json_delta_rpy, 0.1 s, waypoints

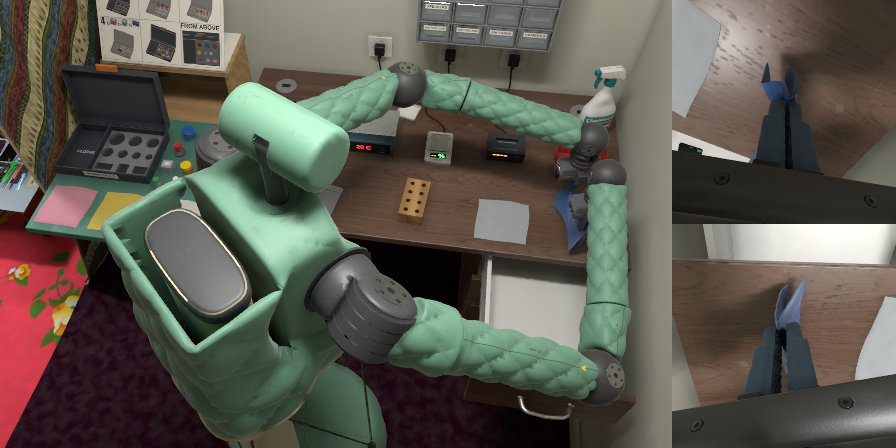R 839 -242 277, 1 0 -100, -83 56 0, 7. L 909 -135 276, 0 0 -100, 83 -56 0, 2. Base. Camera -247 -638 1673, 33 49 -81, 79 -62 -5

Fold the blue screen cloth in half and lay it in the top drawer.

{"right": {"position": {"x": -9.0, "y": -12.8, "z": -0.6}, "rotation": {"roll": 0.1, "pitch": 0.1, "yaw": 5.5}, "grip": 0.05}, "left": {"position": {"x": -16.7, "y": -7.2, "z": -0.1}, "rotation": {"roll": 0.1, "pitch": 0.1, "yaw": 6.0}, "grip": 0.00}, "base": {"forward": 0.3, "left": -0.1, "turn_left": 0.0}}
